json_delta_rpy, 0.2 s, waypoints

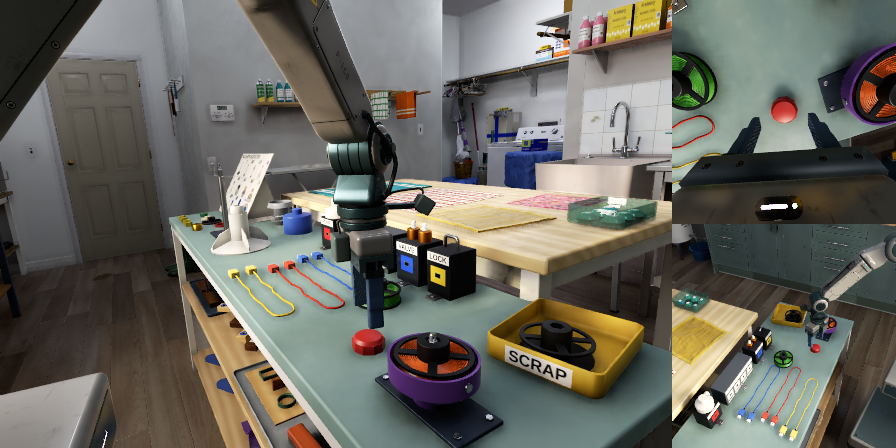R 511 178 63, 1 0 -100, -17 -99 0, 68. Base. Camera 291 -290 300, 35 91 -21, 93 -37 -6

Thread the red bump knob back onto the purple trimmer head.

{"arm": {"position": {"x": 0.1, "y": 0.1, "z": -10.1}}}
